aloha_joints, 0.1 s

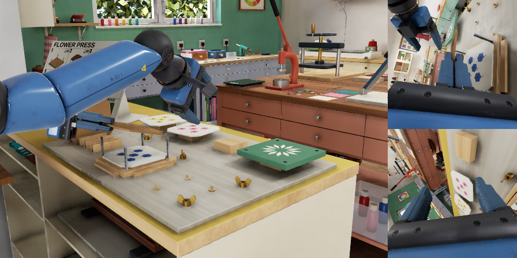R joints -10 7 98 15 -52 -99, 641 -77 993, 75 33 -57, -58 -9 -81, 80. L joints -12 -20 103 82 -34 13, 451 13 959, 69 -71 -18, -25 0 -97, 7. Torso joints 762. Base. Camera 78 -758 1163, 60 76 -25, 78 -63 -2
[-0.203, -0.346, 1.798, 1.431, -0.594, 0.232, 0.07, -0.166, 0.126, 1.716, 0.255, -0.908, -1.722, 0.85, 0.762, 0.000, 0.000, 0.000]

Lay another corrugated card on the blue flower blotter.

[-0.203, -0.327, 1.713, 1.548, -0.587, 0.093, 0.00, -0.166, 0.127, 1.715, 0.255, -0.908, -1.722, 0.85, 0.762, 0.000, 0.000, 0.000]
